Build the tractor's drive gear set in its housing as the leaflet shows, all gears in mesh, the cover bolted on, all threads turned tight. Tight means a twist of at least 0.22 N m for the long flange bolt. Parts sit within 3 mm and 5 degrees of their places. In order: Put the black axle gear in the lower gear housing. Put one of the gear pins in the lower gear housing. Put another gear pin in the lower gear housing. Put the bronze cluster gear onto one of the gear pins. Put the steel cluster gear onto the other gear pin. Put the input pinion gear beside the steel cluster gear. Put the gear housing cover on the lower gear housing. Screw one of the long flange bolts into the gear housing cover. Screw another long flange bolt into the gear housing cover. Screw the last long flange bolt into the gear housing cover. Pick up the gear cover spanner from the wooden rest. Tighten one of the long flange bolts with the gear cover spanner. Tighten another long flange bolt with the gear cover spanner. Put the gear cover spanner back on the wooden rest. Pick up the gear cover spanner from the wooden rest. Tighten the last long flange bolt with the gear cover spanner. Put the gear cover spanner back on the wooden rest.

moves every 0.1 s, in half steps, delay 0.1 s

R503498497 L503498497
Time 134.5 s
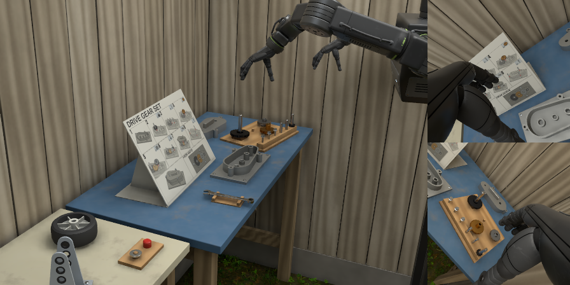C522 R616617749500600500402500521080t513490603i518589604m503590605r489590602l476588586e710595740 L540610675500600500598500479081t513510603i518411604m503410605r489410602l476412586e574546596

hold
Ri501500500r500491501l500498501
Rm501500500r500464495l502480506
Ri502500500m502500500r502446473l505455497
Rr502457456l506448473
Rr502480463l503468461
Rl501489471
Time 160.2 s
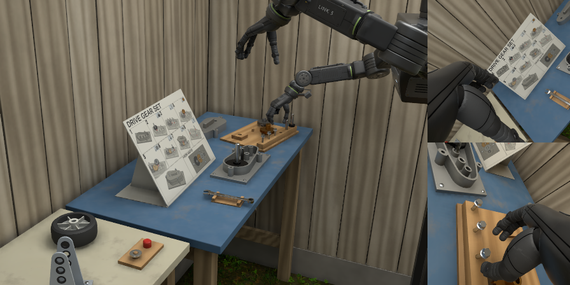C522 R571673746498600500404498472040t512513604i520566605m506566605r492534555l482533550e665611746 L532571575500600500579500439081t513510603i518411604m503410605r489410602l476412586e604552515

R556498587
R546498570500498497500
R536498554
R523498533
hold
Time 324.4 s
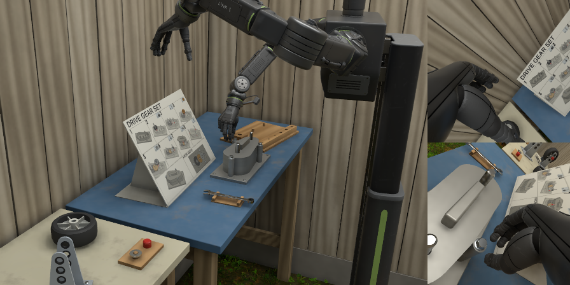C522 R520674698500600500455500411016t513525604i520554605m505554605r492533555l482533550e577585753 L476572581500600500579500439081t513510603i518411604m503410605r489410602l476412586e549551521

R557498477
R557500494t505502500
R538498514t508506499
R512498530t503503499
R482500539t500501500
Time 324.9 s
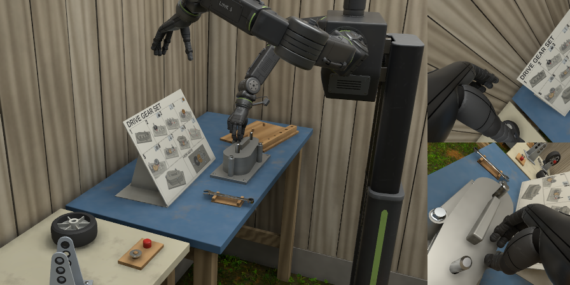C522 R528674696500600500455500411016t513525604i520554605m505554605r492533555l482533550e579582755 L476571580500600500579500439081t513510603i518411604m503410605r489410602l476412586e549552521

R458500537
R447500525
R449500507
R466500487
R493500469
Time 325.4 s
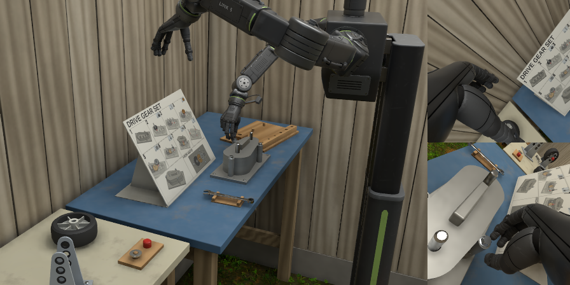C522 R520674700500600500455500411017t513525604i520555605m505554605r492533555l482533550e579585754 L476572580500600500579500439081t513510603i518411604m503410605r489410602l476412586e549551521

R524498461
R547496462
R556496478
R557498494
R539498513t509505500
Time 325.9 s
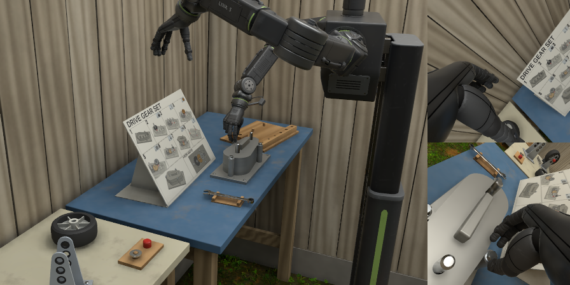C522 R525674695500600500455500411020t508521605i520554605m505554605r492533555l482533550e577584754 L476572581500600500579500439081t513510603i518411604m503410605r489410602l476412586e549551521

R513498532
R482500539t501501500
R458502537t499500500
R445500524m500498500
R449500509m500493498
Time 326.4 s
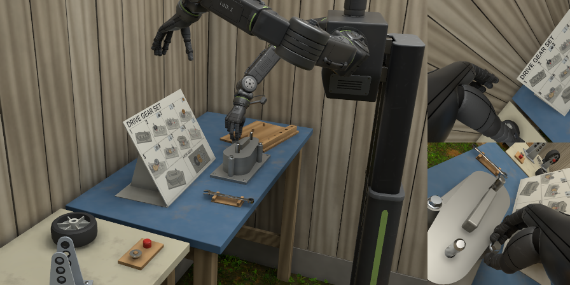C522 R526674699500600500455500411019t513525605i520554605m505560607r492533555l482533550e581585755 L476571580500600500579500439081t513510603i518411604m503410605r489410602l476412586e549551521

R462498503m500497499e474502486
Rm500499500
Rm500501500
R500498497
hold
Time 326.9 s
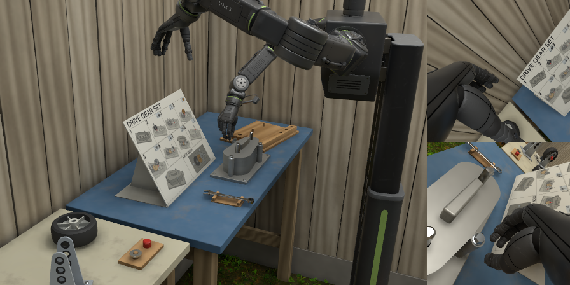C522 R519674700500600500455500411016t513525605i520554605m505554605r492533555l482533550e578586753 L476571581500600500579500439081t513510603i518411604m503410605r489410602l476412586e549551521

hold
R501474501
R501448501
R503422500
R504414499
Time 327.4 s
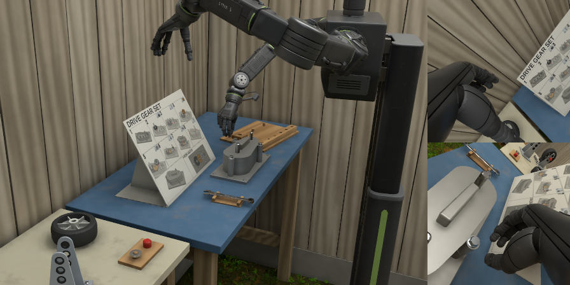C522 R518670700500600500455500411016t513525605i520554605m505554605r492533555l482533550e578584754 L476572581500600500579500439081t513510603i518411604m503410605r489410602l476412586e549551521

R504418499
R503432500e512464510
R501456499
hold
hold
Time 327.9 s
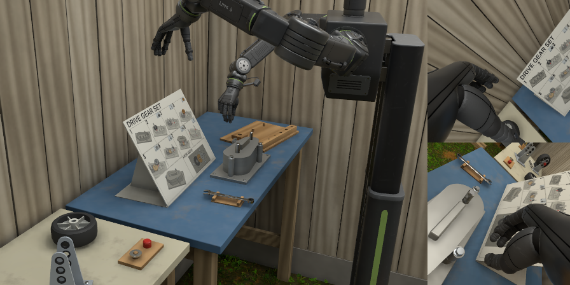C522 R519656700500600500455500411016t513525605i520554605m505554605r492533555l482533550e581576757 L476571580500600500579500439081t513510603i518411604m503410605r489410602l476412586e549551521

R503496500
hold
hold
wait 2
B500503500
B499508500
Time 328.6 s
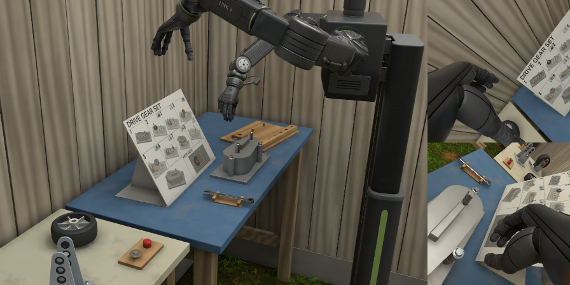C522 R519656700500600500455500411016t513525605i520554605m505554605r492533555l482533550e582576757 L476571581500600500579500439081t513510603i518411604m503410605r489410602l476412586e549551521

B497514500
B496520500
B495526500
B494532500
B493537501
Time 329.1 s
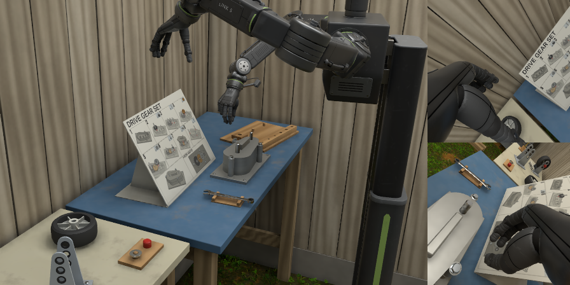C522 R518656692500600500455500411016t513525605i520554605m505554605r492533555l482533550e581576748 L476571572500600500579500439081t513510603i518411604m503410605r489410602l476412586e549552512

B493542501
B492546500
B491550500
B490554501
B490558501
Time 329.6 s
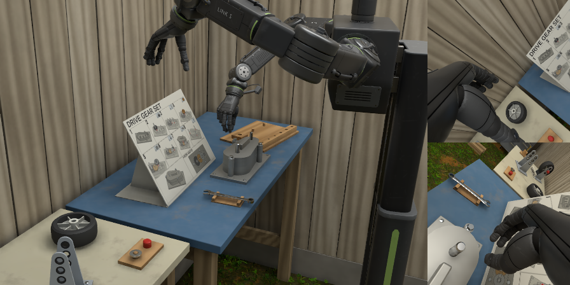C522 R517656668500600500455500411016t513525605i520554605m505554605r492533555l482533550e580576724 L475571548500600500579500439081t513510603i518411604m503410605r489410602l476412586e548551488

B489561500
B488563500
B488564501
B488566501
B488567500
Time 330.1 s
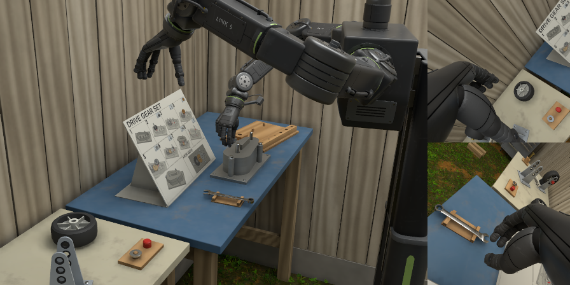C522 R516656634500600500455500411016t513525605i520554605m505554605r492533555l482533550e579576691 L474571514500600500579500439081t513510603i518411604m503410605r489410602l476412586e547552454

B488567500
B488567501
B488566501
B489565500
B489563500
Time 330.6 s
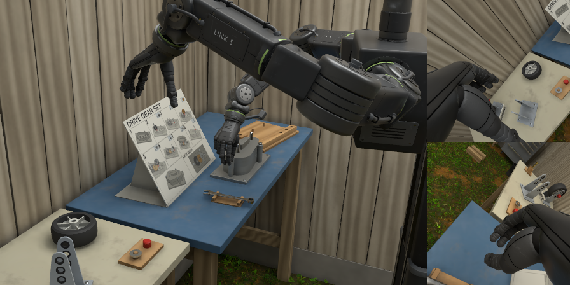C522 R515656596500600500455500410016t513525605i520554605m505554605r492533555l482533550e577576654 L473572476500600500579500439081t513510603i518411604m503410605r489410602l476412586e546551417

B489561501
B489558501
B490555500
B491551500
B492546501
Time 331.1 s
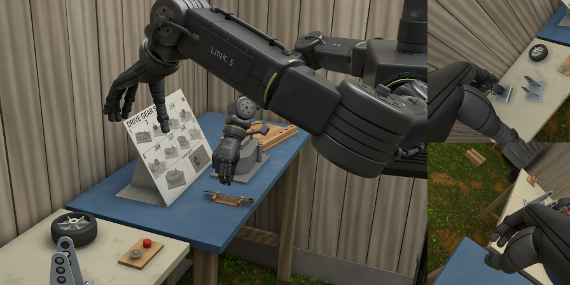C522 R514656563500600500456500410016t513525605i520554605m505554605r492533555l482533550e576576620 L472572443500600500579500439081t513510603i518411604m503410605r489410602l476412586e545551384

B492542501
B493537500
B494532500
B495526500
B496521500
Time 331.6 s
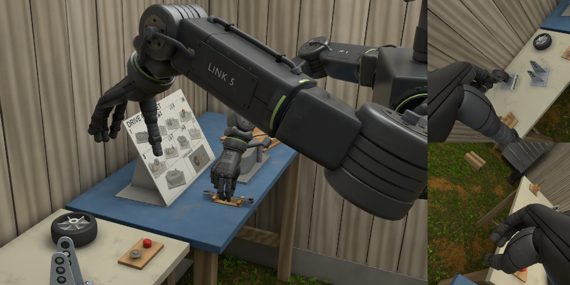C522 R513656542500600500456500410016t513525605i520554605m505554605r492533555l482533550e576576598 L471572422500600500579500439081t513510603i518411604m503410605r489410602l476412586e545551362

B498515500
B499509500
hold
hold
hold
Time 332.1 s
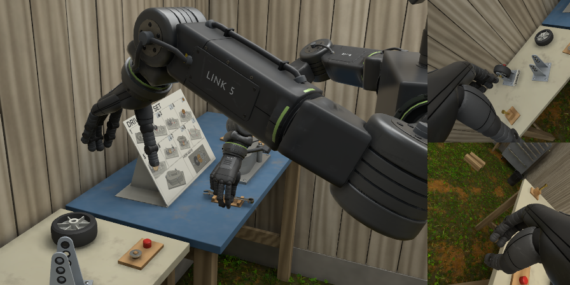C522 R513656533500600500456500410016t513525605i520554605m505554605r492533555l482533550e575576591 L471572413500600500579500439081t513510603i518411604m503410605r489410602l476412586e544551355

hold
hold
R503500500500502500500t500499500i500501500
R502504511500516500500t500495500i500505500m500504500
R503510527500532500500
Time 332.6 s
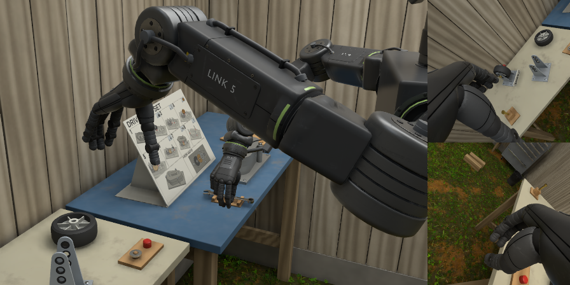C522 R513656534500600500455500410017t513525605i520554605m505554605r492533555l482533550e575576591 L471571414500600500579500439081t513510603i518411604m503410605r489410602l476412586e545551355

R504514537500544500500
R505514541500550500500
R505516544500552500500e533502513
R504516543499552501500
R504516543500552500500
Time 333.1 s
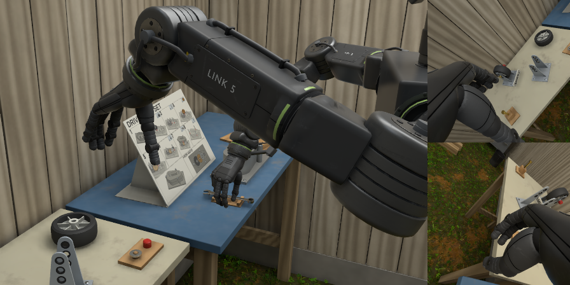C522 R513658540500600500433500426026t513520605i520559605m505558605r492533555l482533550e580574593 L471571414500600500579500439081t513510603i518411604m503410605r489410602l476412586e545552355

R504516543500552503500
R505516544501552501500
R505516544501552501500
R502516544500554500500
R502516544500554500500
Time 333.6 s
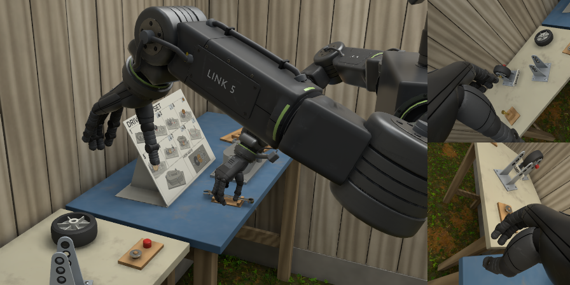C522 R514662548500600500413500450026t513520605i520559605m505558605r492533555l482533550e587579595 L471571414500600500579500439081t513510603i518411604m503410605r489410602l476412586e544552355

R502516544500554503500
R504516545501554501500
R505516544501552501500
R504516543500552500500
R504516543500552500500
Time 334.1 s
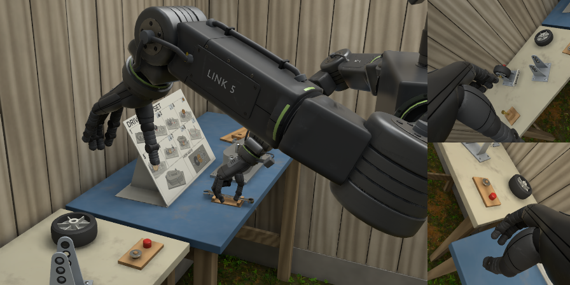C522 R514666558500600500401500488026t513520605i520559605m505558605r492533555l482533550e592583595 L471571414500600500579500439081t513510603i518411604m503410605r489410602l476412586e544552355

R502516544501554501500
R504516543501554501500
R504518543501552501500
R505516544501552501500
R505516544500552500500e487508495
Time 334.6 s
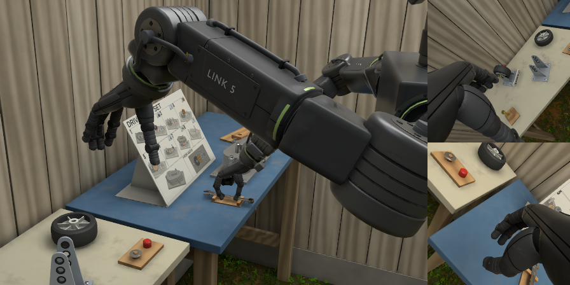C522 R514669566500600500402500521026t513520605i520559605m505558605r492533555l482533550e593587595 L471571414500600500579500439081t513510603i518411604m503410605r489410602l476412586e544552355

R504516543500552500500
R504516543500552500500
R504518543501552501500
R504518543501552501500
R504516543501552501500
